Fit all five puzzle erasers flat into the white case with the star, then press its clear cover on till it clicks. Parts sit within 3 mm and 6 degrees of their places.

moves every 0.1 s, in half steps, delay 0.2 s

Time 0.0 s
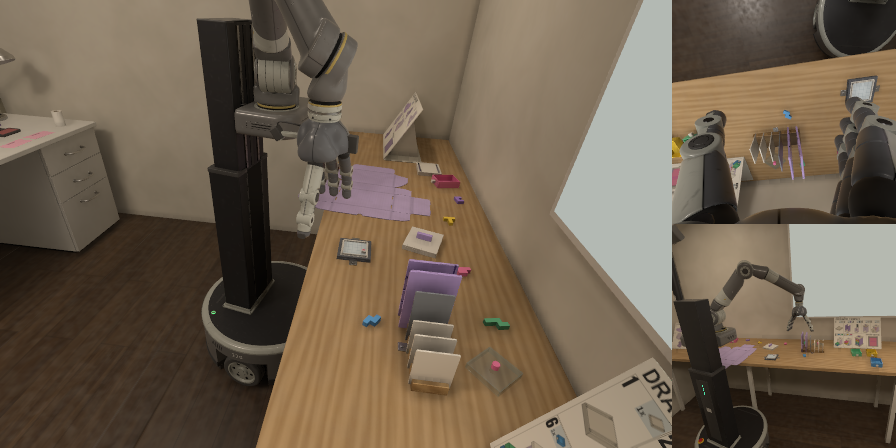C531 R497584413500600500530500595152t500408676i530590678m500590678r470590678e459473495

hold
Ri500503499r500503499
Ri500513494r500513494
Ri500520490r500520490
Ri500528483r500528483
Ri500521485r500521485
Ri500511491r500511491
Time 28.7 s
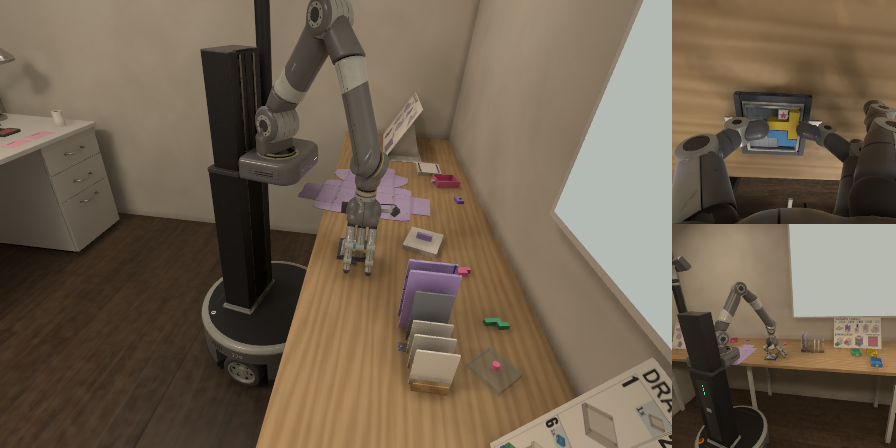C531 R527655478500600500488500401033t500469658i530609669m500525660r470608669e497504525

Rt500499500m500501500
Rt500497500m500502500
Rt500496500m500504500
Rt500498500i500502499m500504500r500502499
Ri500509494r500509494
Rt500501500i500512491r500512491
Ri500511491r500511491
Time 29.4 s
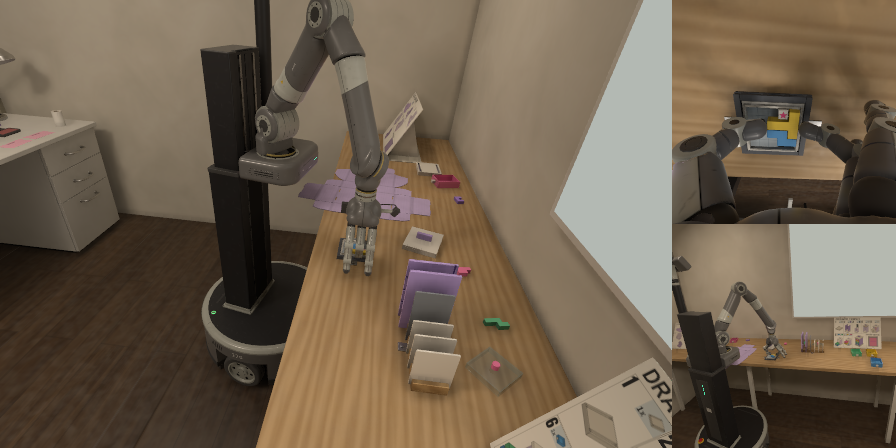C531 R527655478500600500488500401039t500467658i530610668m500529661r470610668e497504525

Ri500507494r500508493
Ri500505496
Rr500503498
hold
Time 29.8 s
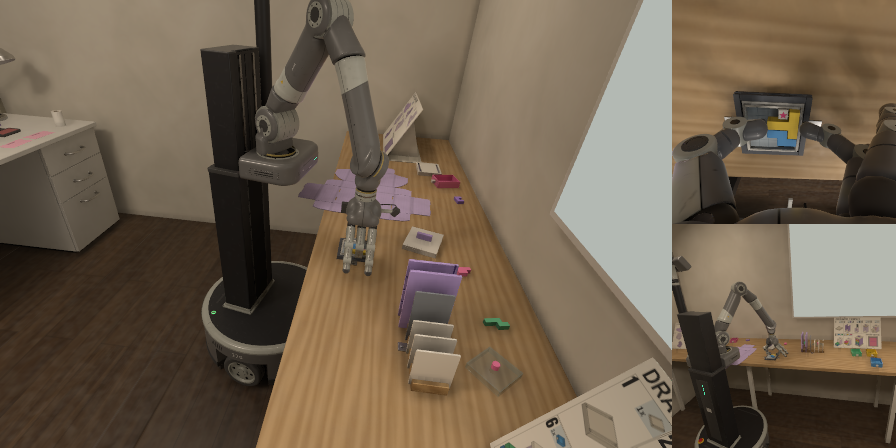C531 R527655478500600500488500401039t500467658i530622659m500530661r470622659e497504525

R500498500t500498500m500502500
R500488500
R501474502
R510454510499498498500
R525440523
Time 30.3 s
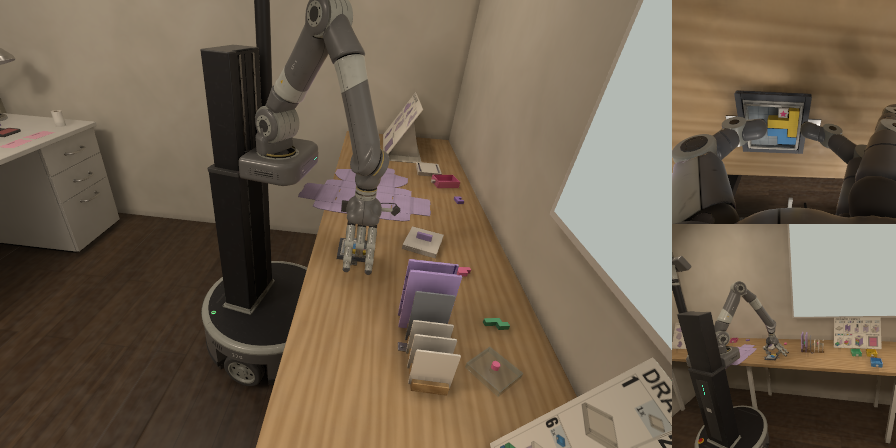C531 R527653478500600500488500401042t500466658i530624657m500531661r470624657e496504525

R550446547499498498500
R575462570500496496500
R587480582500494496500e503492533
R589492585500494496500
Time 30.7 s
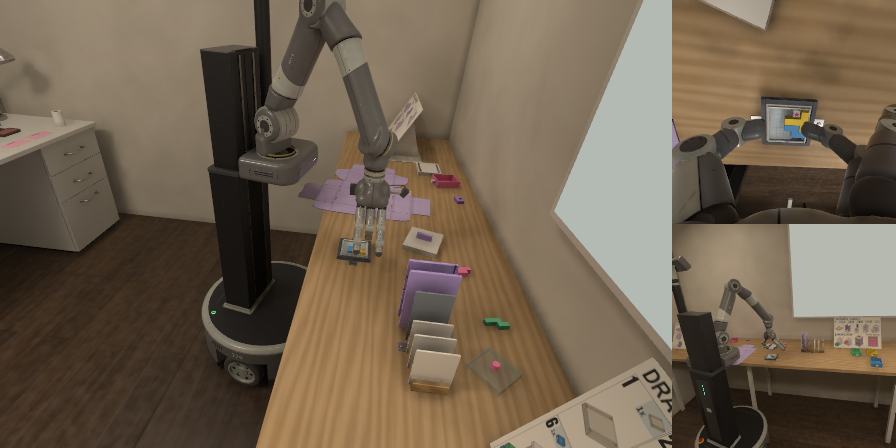C531 R536642486502600500490500401043t500466658i530624657m500532661r470624657e492499534

R590498587500494493500
R591500589500494493500
R590500587500492493500
R589500585501492490500
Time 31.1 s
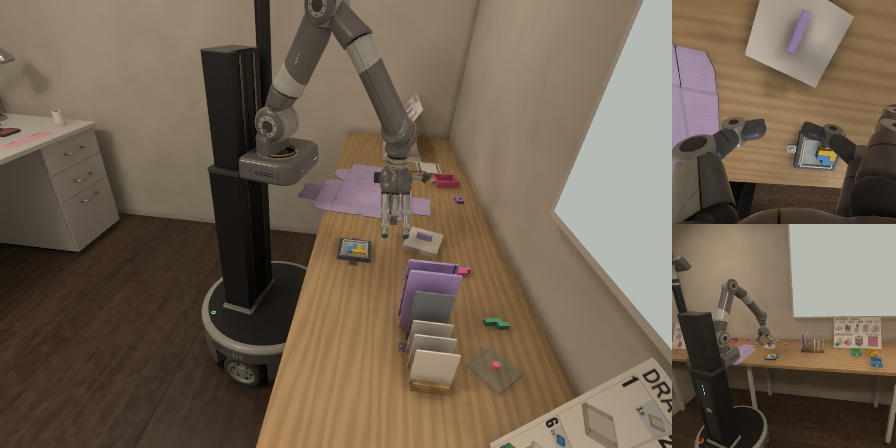C531 R556640504506600499494499400043t500466658i530624657m500532661r470624657e495498541

R589500585501494490500
R589500585501492490500
R591500586502492492500
R589500585500494493500
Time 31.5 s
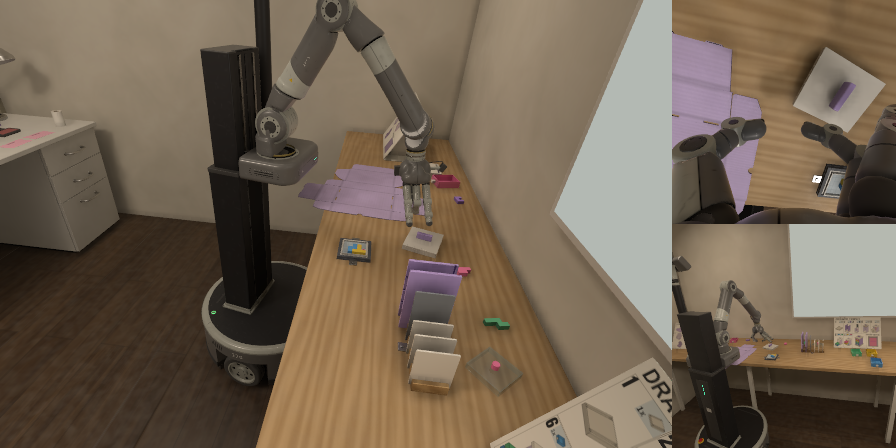C531 R576640523512599500499500400043t500466658i530624657m500532661r470624657e502501547

R589498585499494491500
R589498585501492490500
R589500585501492490500
R589502585502494492500
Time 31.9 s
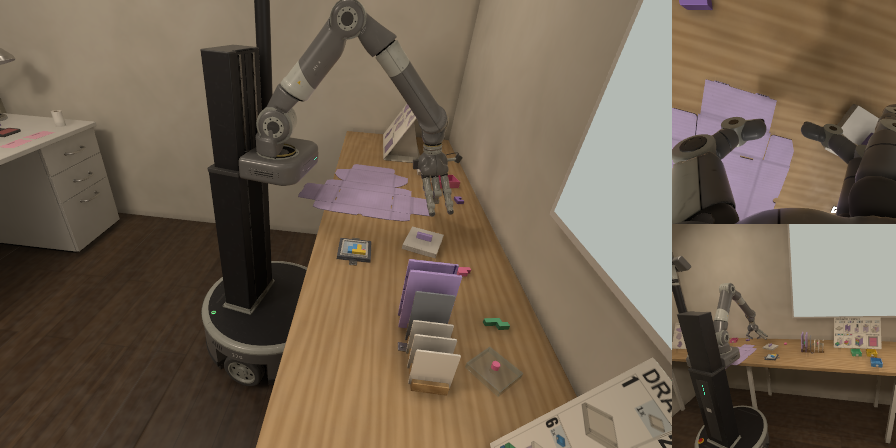C531 R597640542517599501505500400043t500466658i530624657m500532661r470624657e511505554

R589500585500494493500
R587500582500494493500
R578500575500496493500
R568504565501496495500
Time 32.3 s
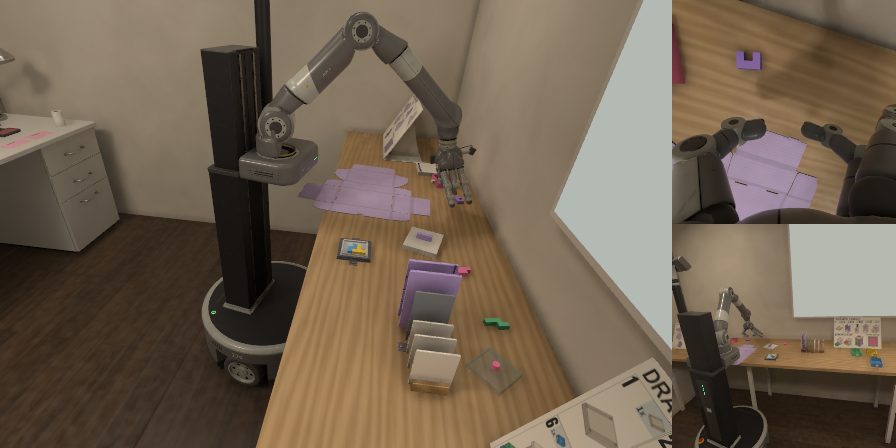C531 R617640561522598502510500400043t500466658i530624657m500532661r470624657e521513562

R551514549501498495500
R537522532500498496500
R519522517501498497500
R505520504
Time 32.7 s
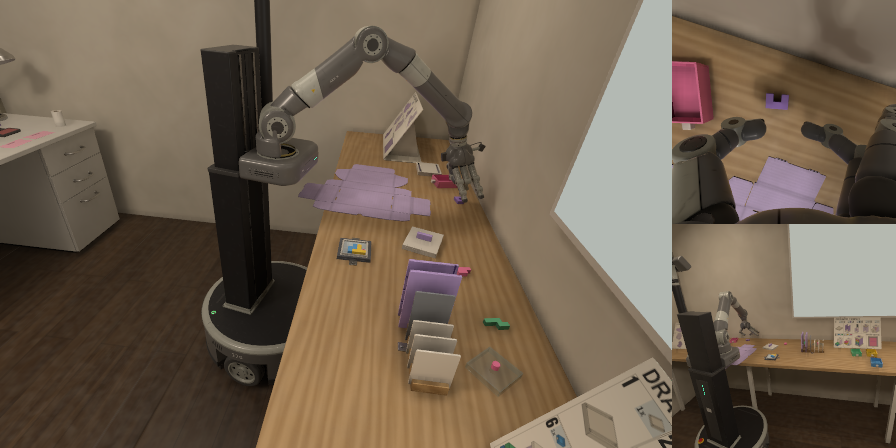C531 R631642574525597503512500401043t500466658i530624657m500532661r470624657e529522569

hold
R499504498
hold
hold
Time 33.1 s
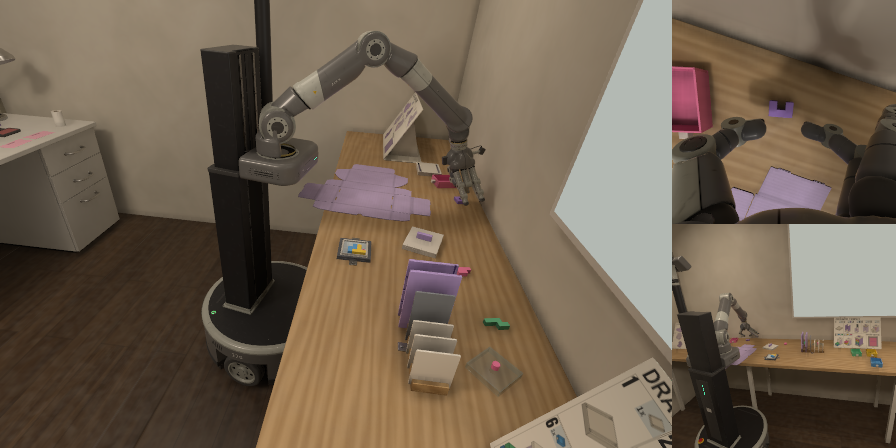C531 R633645576525597503513500401043t500466658i530624657m500532661r470624657e532525570

hold
R500502500
R505516501500502500500
R510534506500504500500
R513546506500506500500
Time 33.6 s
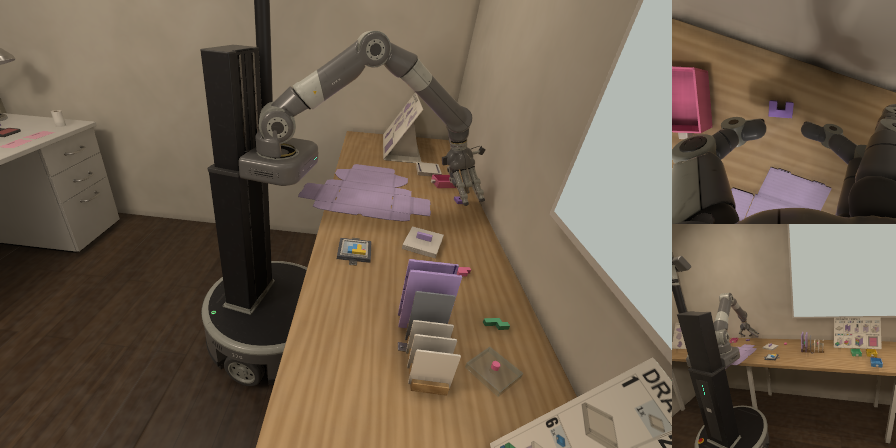C531 R632646575525597503513500401043t500466658i530624657m500532661r470624657e532525570

R509546504500506500500
R505534501
R503520501
R500508500
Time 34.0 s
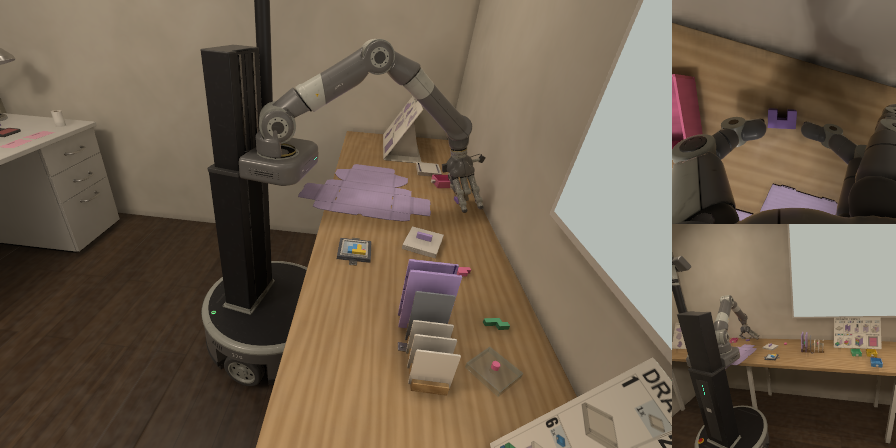C531 R635655576525597502509500400043t500466658i530624657m500532661r470624657e536532571

hold
hold
Rt500506500m500495500
Rt500507500
